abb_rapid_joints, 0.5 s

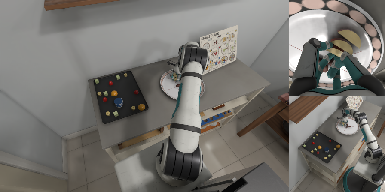R joints 38 61 62 0 57 73, 601 -425 861, 0 0 -100, -36 -93 0, 37, tips 0 -31 146, -20 7 93, 20 27 146, -8 12 147, -13 -4 147. Torso joints 700. Base. Camera 11 152 1640, 55 -26 -79, -43 -90 0
MoveAbsJ [38.2,61.0,62.4,-0.1,56.6,72.9], vmax, fine, tool0;
g_MoveTo 37.0;
Set_thumb [0.0,-31.5,145.6];
Set_index [-20.0,6.7,93.5];
Set_middle [20.5,26.8,146.2];
Set_ring [-7.8,11.9,146.7];
Set_little [-13.3,-3.6,147.1];
Set_torso [700.3];
Set_base [0.0,0.0,0.0];

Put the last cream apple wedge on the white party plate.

MoveAbsJ [38.1,61.0,62.5,-0.1,56.5,72.9], vmax, fine, tool0;
g_MoveTo 54.9;
Set_thumb [0.0,-45.6,145.5];
Set_index [-19.9,6.6,93.5];
Set_middle [24.5,32.8,146.2];
Set_ring [-11.8,16.9,146.7];
Set_little [-19.3,-5.6,147.1];
Set_base [0.0,-0.1,0.0];
